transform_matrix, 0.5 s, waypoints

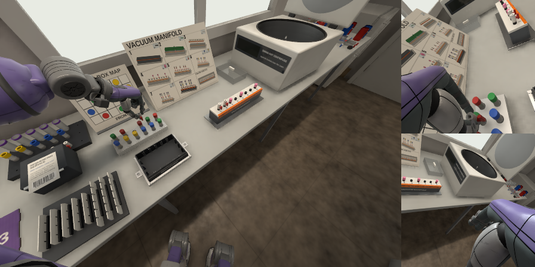R 358 -352 1114, 0 0 -100, 100 0 0, 96, tips 15 -12 123, 21 106 124, 4 106 125, -13 107 122. L 474 315 879, 0 1 -100, -95 31 0, 3, tips 15 -33 124, 16 -57 125, 6 -43 71, -10 -40 63. Base. Head 12 54. Camera 174 15 1245, 57 12 -81, 21 -98 0
right matrix: 0.001 1.000 0.000 0.358 1.000 -0.001 -0.001 -0.352 -0.001 0.000 -1.000 1.114; gripper: 0.096; thumb: 0.015 -0.012 0.123; index: 0.021 0.106 0.124; middle: 0.004 0.106 0.125; ring: -0.013 0.107 0.122
left matrix: -0.309 -0.951 0.000 0.474 -0.951 0.309 0.005 0.315 -0.005 0.002 -1.000 0.879; gripper: 0.003; thumb: 0.015 -0.033 0.124; index: 0.016 -0.057 0.125; middle: 0.006 -0.043 0.071; ring: -0.010 -0.040 0.063
base: 0.000 0.000 0.000
head: 0.208 0.948

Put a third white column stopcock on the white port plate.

right matrix: 0.001 1.000 0.000 0.358 1.000 -0.001 0.000 -0.352 0.000 0.000 -1.000 1.114
left matrix: -0.280 -0.960 0.003 0.579 -0.960 0.280 -0.001 0.147 0.001 -0.003 -1.000 0.882; gripper: 0.000; thumb: 0.015 -0.035 0.123; index: 0.016 -0.055 0.125
head: 0.211 0.947
